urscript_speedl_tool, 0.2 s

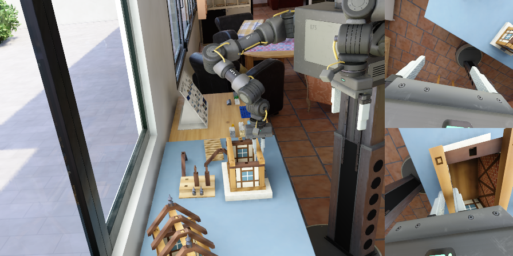R 211 804 1430, 0 100 0, -100 0 1, 21. L 378 439 927, 0 100 0, -21 0 98, 110. Base. Camera 978, -4 42 91, 100 10 0

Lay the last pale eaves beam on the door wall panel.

speedl(in_tool([0.000, -0.001, 0.002, 0.00, 0.00, 0.00]), a=5) # right
rq_move(177) # right
speedl(in_tool([0.000, 0.000, 0.000, 0.00, 0.00, 0.00]), a=5) # left
rq_move(0) # left
set_base([0.000, 0.000, 0.00])
